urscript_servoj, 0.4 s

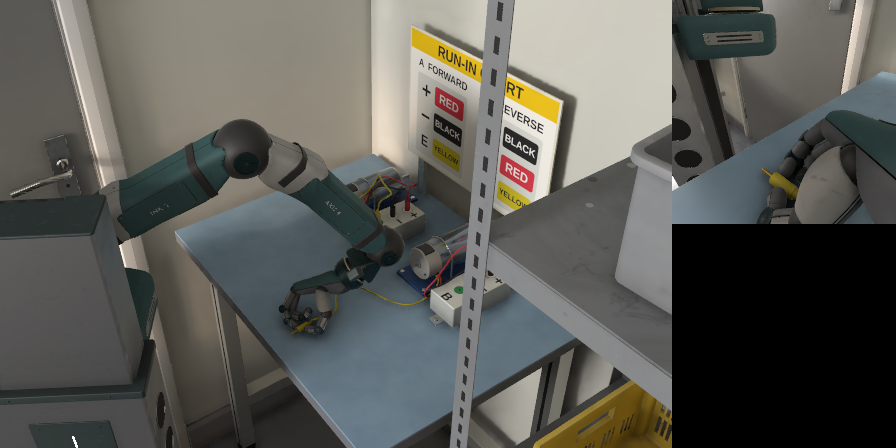R joints 79 58 85 91 -124, 97 -367 -3, -58 34 -74, 50 86 0, 7, tips 18 28 106, 19 56 108, 6 44 74. Torso joints 548. Base. Camera -992 -444 1074, 80 0 -60, -3 -100 -3
servoj([1.3727, 1.0071, 1.4838, 1.5877, -2.1585])
rq_move(236)
set_thumb([0.018, 0.028, 0.106])
set_index([0.019, 0.056, 0.108])
set_middle([0.006, 0.044, 0.074])
set_torso([0.548])
set_base([0.000, 0.000, 0.0000])

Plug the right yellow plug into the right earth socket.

servoj([1.3735, 1.0094, 1.4832, 1.5833, -2.1581])
rq_move(255)
set_thumb([0.020, 0.052, 0.095])
set_index([0.024, 0.035, 0.094])
set_middle([0.006, 0.044, 0.070])
set_base([0.000, 0.000, -0.0001])
